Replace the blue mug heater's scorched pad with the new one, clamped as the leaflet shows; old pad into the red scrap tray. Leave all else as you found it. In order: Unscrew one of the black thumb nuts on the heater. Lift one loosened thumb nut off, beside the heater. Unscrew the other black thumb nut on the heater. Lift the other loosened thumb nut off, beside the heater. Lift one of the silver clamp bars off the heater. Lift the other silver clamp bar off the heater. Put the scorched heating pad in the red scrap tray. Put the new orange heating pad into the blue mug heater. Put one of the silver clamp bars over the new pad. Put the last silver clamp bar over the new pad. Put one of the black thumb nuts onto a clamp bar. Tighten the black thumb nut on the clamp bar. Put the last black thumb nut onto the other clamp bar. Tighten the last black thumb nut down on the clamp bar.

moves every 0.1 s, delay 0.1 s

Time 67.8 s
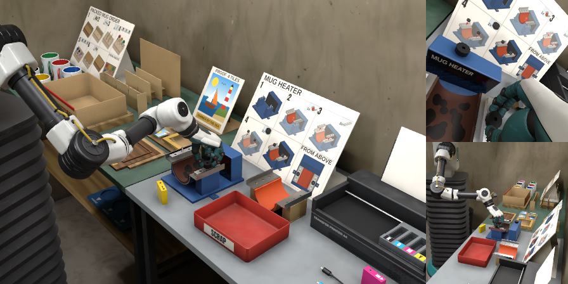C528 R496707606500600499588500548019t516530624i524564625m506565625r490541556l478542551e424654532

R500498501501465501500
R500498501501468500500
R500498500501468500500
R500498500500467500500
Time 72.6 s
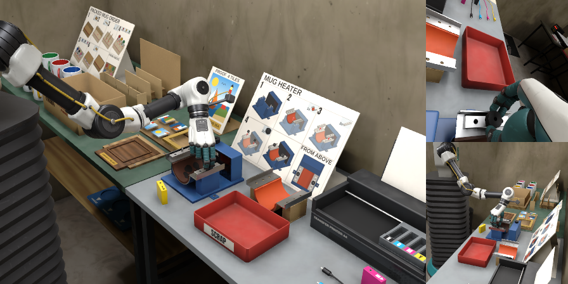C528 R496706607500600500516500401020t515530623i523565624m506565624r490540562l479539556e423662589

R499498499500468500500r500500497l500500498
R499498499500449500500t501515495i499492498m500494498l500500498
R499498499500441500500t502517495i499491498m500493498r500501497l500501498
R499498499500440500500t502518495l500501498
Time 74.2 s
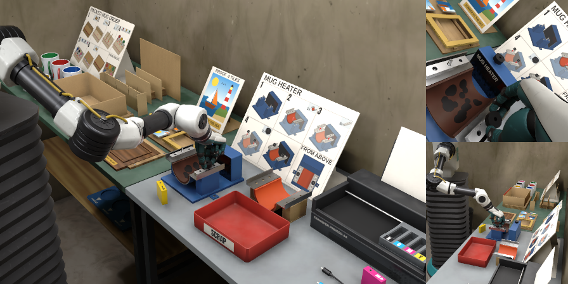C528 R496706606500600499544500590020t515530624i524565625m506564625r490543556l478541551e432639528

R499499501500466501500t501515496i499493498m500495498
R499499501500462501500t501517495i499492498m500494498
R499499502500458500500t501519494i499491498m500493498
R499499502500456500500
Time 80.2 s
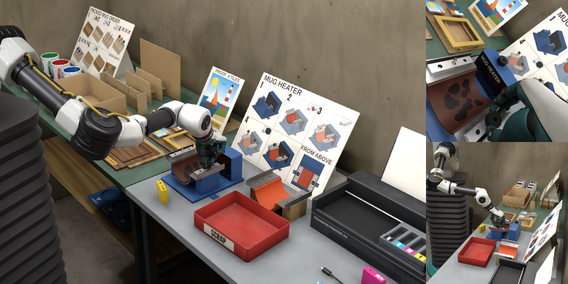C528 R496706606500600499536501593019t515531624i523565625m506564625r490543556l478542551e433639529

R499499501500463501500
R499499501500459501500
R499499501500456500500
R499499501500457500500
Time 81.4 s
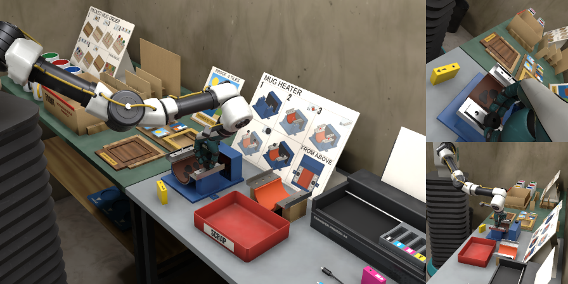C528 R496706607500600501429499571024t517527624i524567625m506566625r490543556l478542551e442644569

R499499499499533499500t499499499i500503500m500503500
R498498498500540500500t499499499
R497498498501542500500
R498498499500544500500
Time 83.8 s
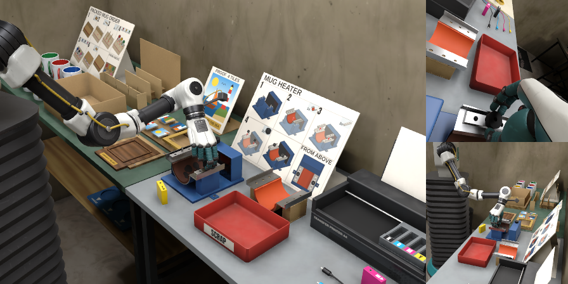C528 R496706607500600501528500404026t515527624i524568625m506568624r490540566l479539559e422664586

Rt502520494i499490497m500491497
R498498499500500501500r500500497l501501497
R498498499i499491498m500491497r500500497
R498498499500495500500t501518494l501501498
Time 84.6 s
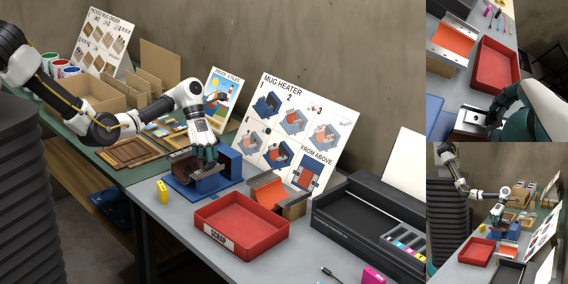C528 R496706607500600500547500412019t516531623i524564625m507565624r490540560l479540554e419667581

R499498499500440500500t500518494m499492497r500501498l500501498
R500498499500439500500
R500498500501440500500r499501498
R499498500501440500500
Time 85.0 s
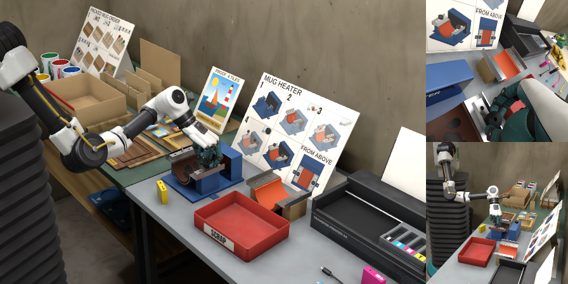C528 R496706607500600499597500475019t516530624i523564625m506565624r490541557l478541552e416669555

R499498500501441500500
R499498500501444500500
R500498501501452500500
R500498501501460500500
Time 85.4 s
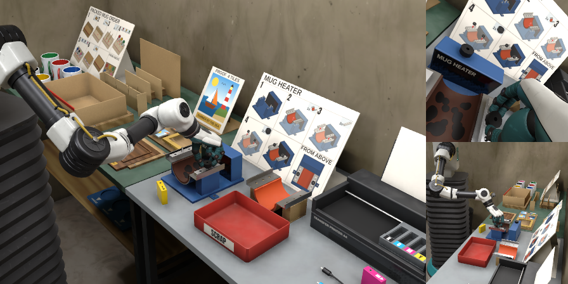C528 R496706606500600499585500553019t516531623i523564625m506565624r490542556l478541551e425651530

R500498501500466501500
R500498501500467501500
R500498501500467500500
R500498501501467500500
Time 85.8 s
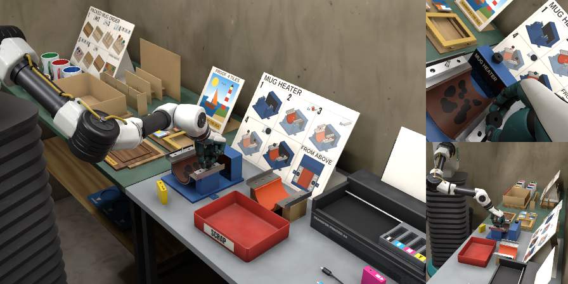C528 R496706606500600499547501588019t516531623i523564625m506565624r490542556l478541551e432640528

R500498501500467500500
R500498501500464500500t499518494r500501500l500501499
R500498501500459500500
R500498502500456500500
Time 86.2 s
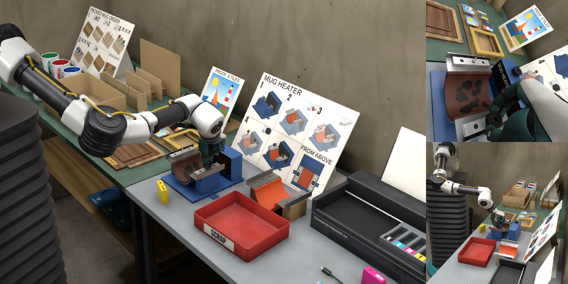C528 R496706606500600499502501600019t516531623i524564625m506565624r490542556l478541551e435641535

R499498502500456500500
R499498502500457500500
R499498502499463501500t499512496i499495498m500495498
R498498502499478501500t500503500i500499500m500499500
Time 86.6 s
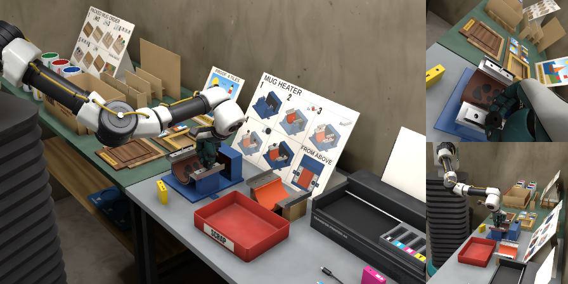C528 R497706606501600501445500584019t516531623i524564625m506565624r490543556l478542551e440646558

R497498502499491500500t500499500i500501500m500501500
R497498501499498500500
hold
Rm500499500
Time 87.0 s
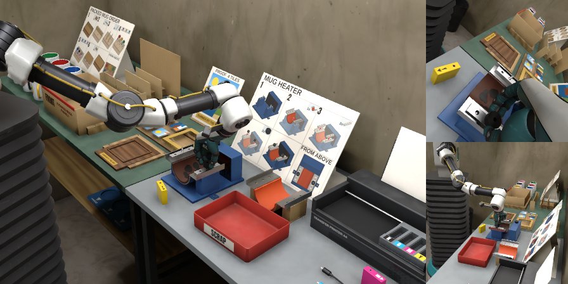C528 R497706606500600501429499571023t518528624i524565625m506566624r490543556l478542551e442645568

hold
Rt498499500i500503500m500502500
R498498500500512499500
R499498500500527499500t498499499
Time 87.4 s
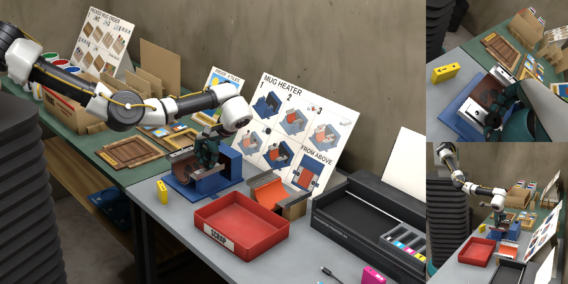C528 R497706607500600500430500572025t517527624i524567625m506566624r490543556l478542551e442644569

R498498498500538500500t498500499
R498498499500542500500
R497498499500543500500r500500501l500500501
R498498500501543500500t500499501i500501500m500501500r500499502l500498504
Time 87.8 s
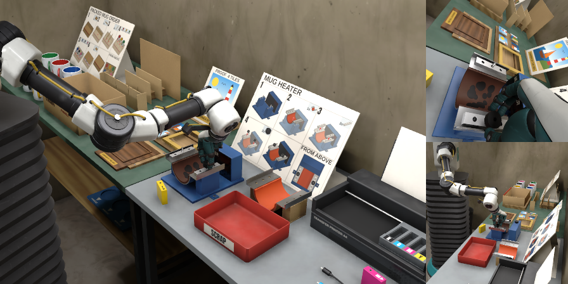C528 R497706606500600499475501597027t515526623i524569625m506568624r490543556l478542551e438646548

R498498501501540500500t500498501r500498506l501497504
R499498501501535500500m500502501r500499505l501499504
R499498501501533499500l501500502
R499498501500532499500r500500502l500500502
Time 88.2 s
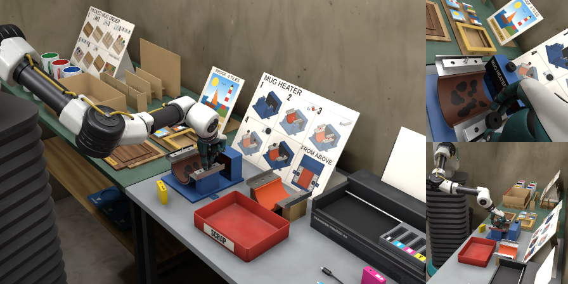C528 R496706606499600499528501596030t515525624i524569625m506569625r490541561l478540555e434639531

R498499501500533500500r500500502
R498499501500533500500r500500502l500500502
R499498501500534499500r500500502
R499498501500540499500r500500502l501500502
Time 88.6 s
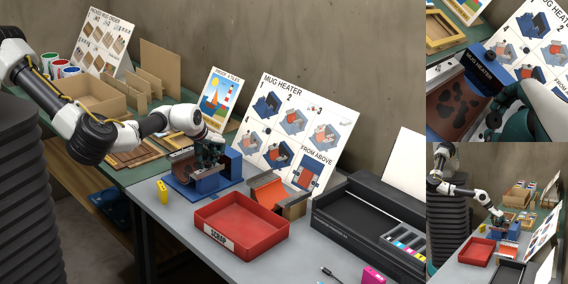C528 R496706606499600500567501574030t515524624i524569625m506570625r490541564l478540557e430642527

R500499501500550499500
R500499501500556500500r500499501
R500499501500560500500r500499501l500500501
R499499501499560500500
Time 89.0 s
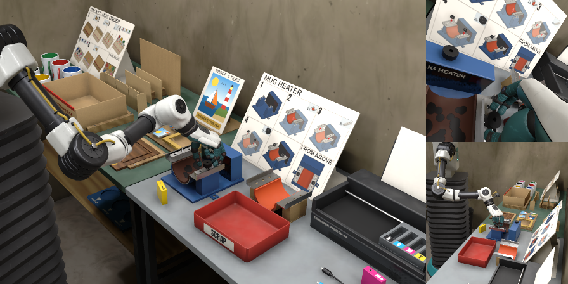C528 R496706606500600501599500513030t515524624i524569625m506570625r490541566l479539559e421659537

R498499501499560500500
R498499502499560500500
R499499501499560501500t500501500i500498500m500497500
R499499501499561501500t500503500i500499500m500498499
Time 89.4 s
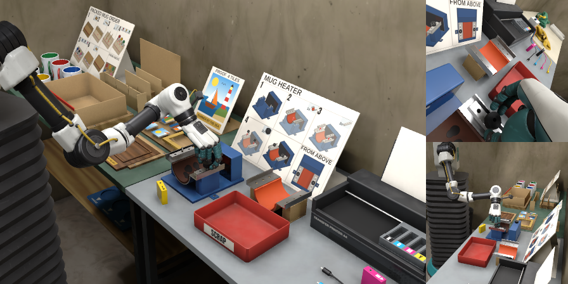C528 R496706606501600501577500436030t515524624i524569625m506570625r490540566l478540559e416670565

R499498501499560501500t499500500m500499500
R498498501499543501500t500504499i500498500m500497499
R498497500499521501500t500500501i500499500m501500500
Rt500505499i500498499m500498499r500500499
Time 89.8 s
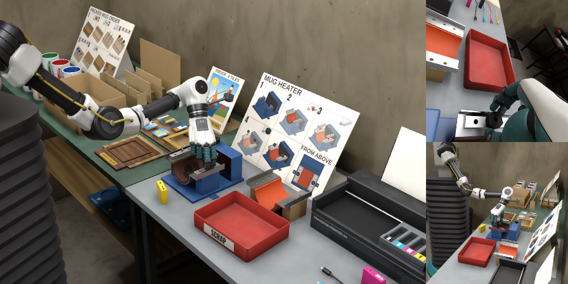C528 R497706607500600500518500402025t515527624i524568625m506567625r490540566l478540559e423663588

Rt501513497i499494499m500494498r500500497l501500498
Rt502521494i499490498m499490497
Rt502520494r500500497l501500497
R499498500500484500500i499491498r500500497
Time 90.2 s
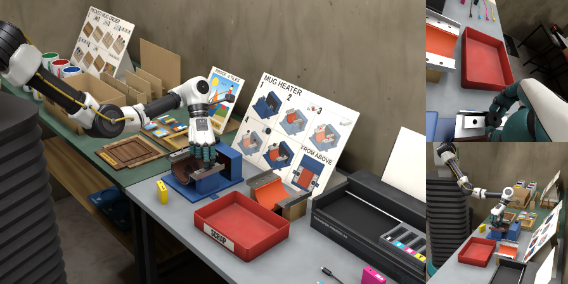C528 R496706607500600500516500401020t515530624i524565625m506564624r490540564l479540558e423662589

R499499499500461500500t502520493i499491497m500492497l501500498
R499498499500445500500t502519494i499490497m500491497r500500497l500500498
R499498499500440500500l500500498
R500498499501439500500
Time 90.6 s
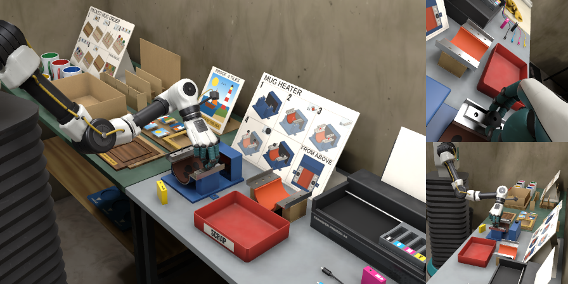C528 R496706607499600500565500424019t515530624i524565625m506564624r490540560l479540555e419668578

R500498500501439500500t501520493r500501497l500501498
R500498500500439499500
R499498501500439499500
R499498501501441500500m500494497r500501499l500501498
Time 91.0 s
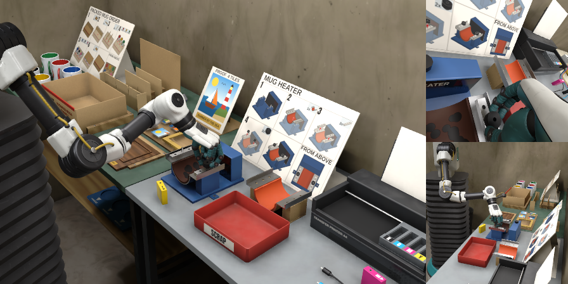C528 R496706606500600499600500498019t516530624i524564625m505563624r490541558l478541553e417667550

R499499501501442501500
R499498502501447501500
R499498502501457500500i498490497r499501499
R499498502501464500500
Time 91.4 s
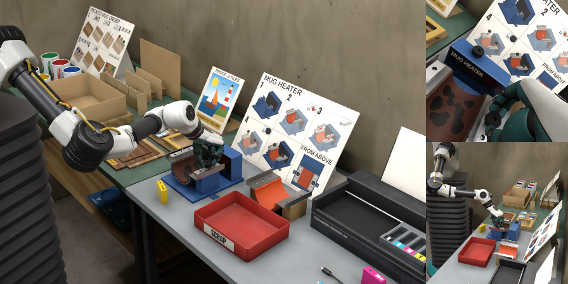C528 R496706606500600499574501567019t516530624i524565625m506563624r490541557l478541551e427648529

R499499502501467500500
R499499501500468500500
R499498501500468500500
R499499501500468501500
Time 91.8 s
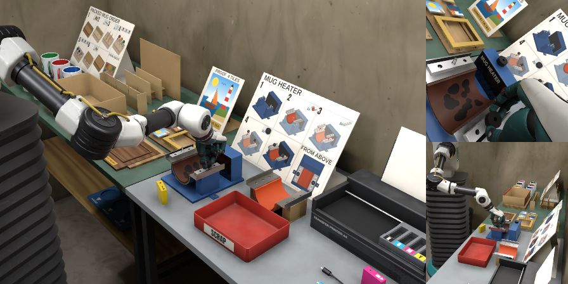C528 R496706606501600499536500593019t515530624i523565625m505563624r490542556l478542551e433639528

R499499501500465501500
R499498501500461500500
R499498501500458500500
R499499501500456500500
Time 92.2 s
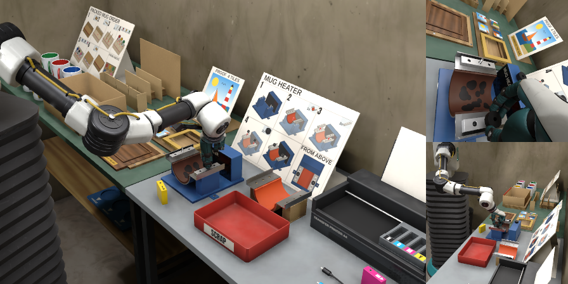C528 R497706606500600500487500599019t515530624i523565625m505563624r490542556l478542551e436642538

R498499501500456500500
R498499501499458500500t500517495i499491497m500494498r500501500
R497498502499470500500t500507498i500496499m500497499
Rt500499500i500501500m500501500r500499500
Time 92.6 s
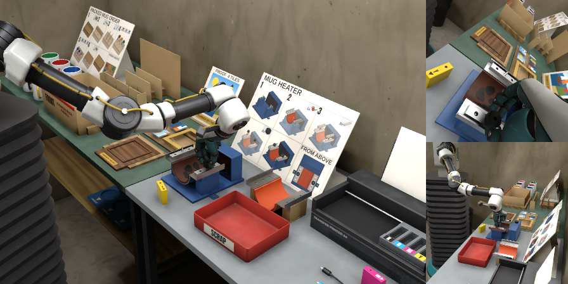C528 R497706606500600501434499576019t516530624i524565625m506563624r490542556l478542551e440646562

R497498500499496500500r500499500
Rt499501500
hold
Ri500499500
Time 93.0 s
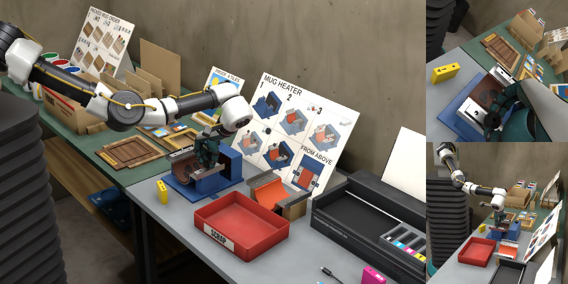C528 R497706607500600501429499571023t516527624i524566625m506564624r490541556l478542551e442644569

hold
Rt499503499
hold
R497498499t499504499
R496498499
Rt500504499
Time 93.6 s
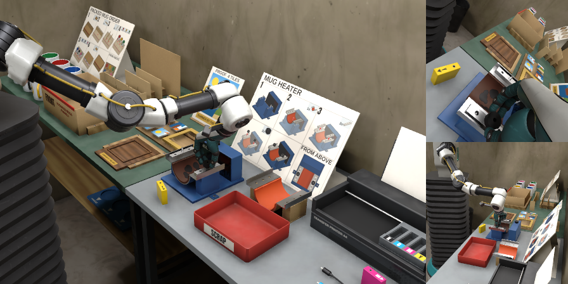C528 R496706606500600500429500571023t515527624i524565625m506564624r490542556l478542551e442645569

hold
Rm500499500
Rt501505499
R498498499500507500500t501501499i500503500m500503500
R498498499500523500500
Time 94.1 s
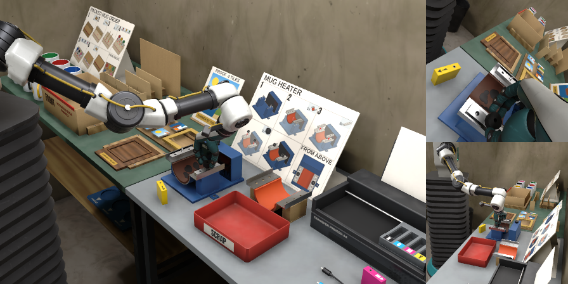C528 R496706606500600500430500571022t515527624i524565625m505564624r490542556l478542551e441645568

R498498498500537499500
R497497498500543500500t502501499
R497497499501544500500t501500500
R498498501501544500500t500497501
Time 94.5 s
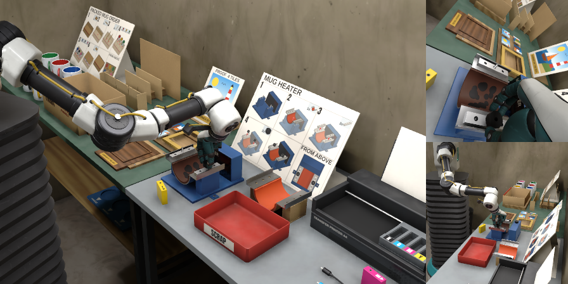C528 R496706606500600499472501596025t516528623i524568625m506568624r490541556l478542551e438646548

R498498501501540499500m500499500
R499498501501536499500
R499498501501533500500
R499499501500532500500
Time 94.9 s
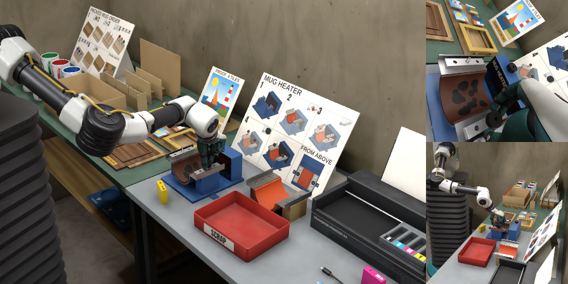C528 R496706606500600499526501597028t516525624i524568625m506568624r490542556l478542551e435638530

R498499501500533500500
R498499501500533499500
R498498501501533499500
R499498501500539499500m500498499
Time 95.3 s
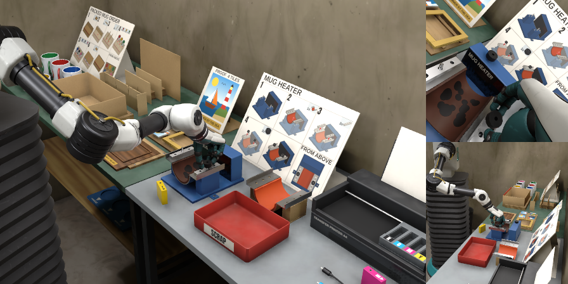C528 R496706606500600500566500576028t516525624i524568625m506568624r490542556l478542551e430641526

R500498501500548500500
R500499501500556500500
R499499501500558500500
R499499501499560500500
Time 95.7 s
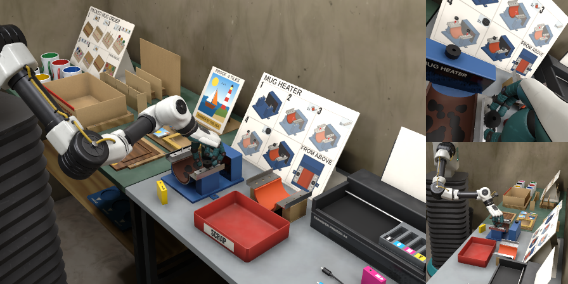C528 R496706606500600501599500517028t516525624i524568625m506567624r490542556l478542551e422657535

R499499502499560500500m500501501r500500501l500499501
R499499502499561500500t500499500i500501500m500502501r500500502l501498503
R498499502499560501500m501503501r500499506l501498505
R499499501499560501500t500502500i500499500m501501501r500499509l501499507
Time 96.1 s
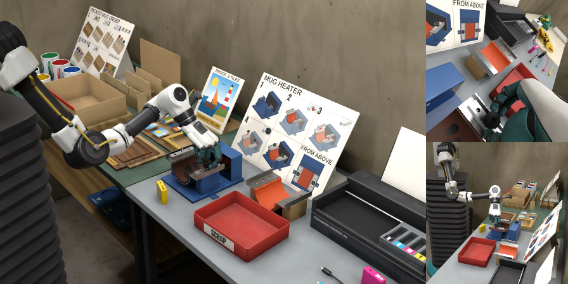C528 R496706606500600501579501438029t516524624i524569625m506568624r490541558l478540553e416670563

R499498501499559501500t500509498i500496499m500497499r500499505l500500504
R498498500498547501500t500503500i500499500m500499500r500500504l500500503
R498497500499525501500t500510498i499496499m500496499r500500499l501500500
Rt502516496i499493499m500494498r500500497l501500498
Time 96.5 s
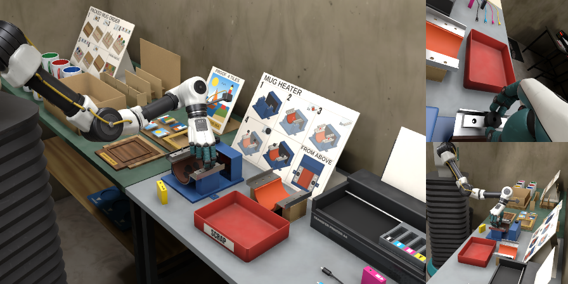C528 R496706606500600500518500402024t515528624i524567625m506567624r490540565l478539558e422664587

Rt502518494i499492498m500492497r500500497
Rt502518495i499490498m500493498r500500497l501500497
Rt502518494r500500497
R499498499500488500500l500500498
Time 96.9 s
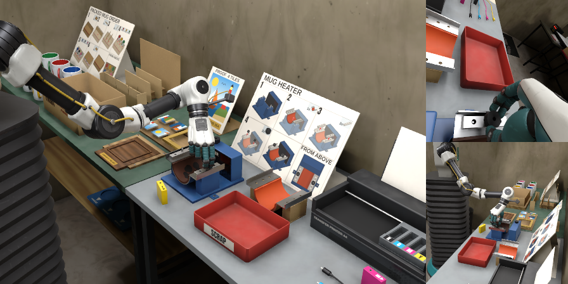C528 R496706607500600500516500401019t515530624i524566625m506563624r490540562l479539556e423662588

R499498499500467500500r500501497l500500498
R499498499500451500500l500500498
R499498499500444499500r500501497l500501498
R499498499500442499500
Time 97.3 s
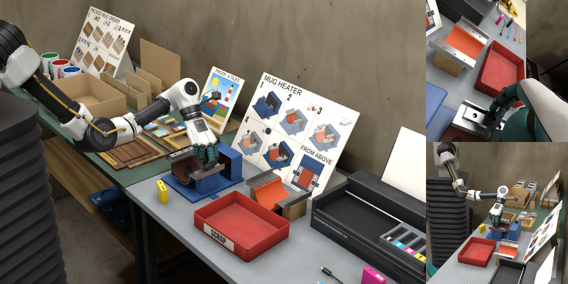C528 R496706606499600500559500420019t515530623i524566625m506563624r490541559l479539553e419668579

R499498499500442500500
R499498500500442500500r500501499l500501499
R499498500500443500500
R499498501501442500500
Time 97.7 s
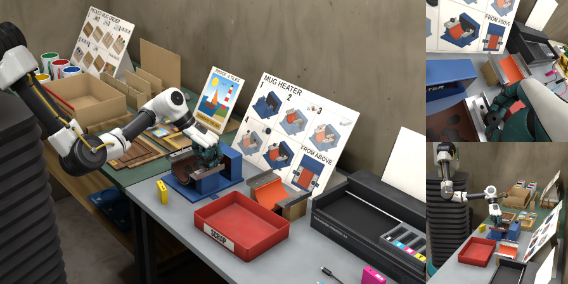C528 R496706606500600499599500486019t515530623i524566625m506563624r490542557l478541552e416669553

R498498501501443501500i499490497r499501499l500501499
R498498501501447501500
R498498502501454501500
R498498502501460500500
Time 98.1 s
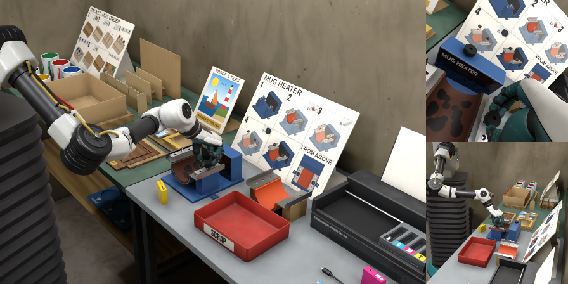C528 R496706606500600499581500558019t515531623i524566625m506564624r490543556l478542551e425650530

R497499502501464500500
R497499501500466500500
R497498501500467501500
R498499501500467501500
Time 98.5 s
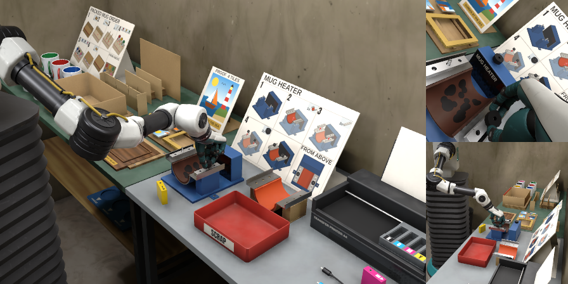C528 R496706606501600499544500590019t514531623i524566625m506564624r489543556l478542551e432639527

R497499501500466501500
R497498501500464501500
R497498501500462501500
R497498501500458501500t505516495i498489497m500493498r500501500
